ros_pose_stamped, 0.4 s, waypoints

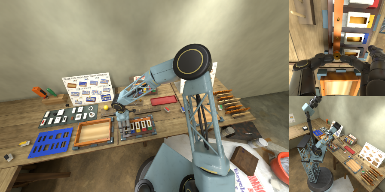R 181 582 69, -5 -3 -100, -70 -71 6, 16, tips 0 -21 158, 30 101 173, 0 19 160, -30 100 174. Base. Head 35 52. Camera 1 253 863, 50 35 -79, 58 -82 0
pose: {position: {x: 0.1815, y: 0.5817, z: 0.0688}, orientation: {x: 0.925, y: -0.378, z: -0.017, w: 0.023}}
gripper: {position: 0.0165}
thumb: {thumb_x: 0.0000, thumb_y: -0.0208, thumb_z: 0.1579}
index: {index_x: 0.0303, index_y: 0.1012, index_z: 0.1730}
middle: {middle_x: 0.0000, middle_y: 0.0190, middle_z: 0.1602}
ring: {ring_x: -0.0303, ring_y: 0.1001, ring_z: 0.1735}
base: {forward: 0.0000, left: 0.0000, turn_left: 0.000}
head: {pan: 0.616, tilt: 0.909}

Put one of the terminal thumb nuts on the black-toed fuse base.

pose: {position: {x: 0.1820, y: 0.5819, z: 0.0686}, orientation: {x: 0.925, y: -0.378, z: -0.017, w: 0.023}}
gripper: {position: 0.0208}
thumb: {thumb_x: 0.0000, thumb_y: -0.0224, thumb_z: 0.1578}
index: {index_x: 0.0303, index_y: 0.0989, index_z: 0.1737}
middle: {middle_x: 0.0000, middle_y: 0.0206, middle_z: 0.1603}
ring: {ring_x: -0.0303, ring_y: 0.0991, ring_z: 0.1741}
head: {pan: 0.613, tilt: 0.909}
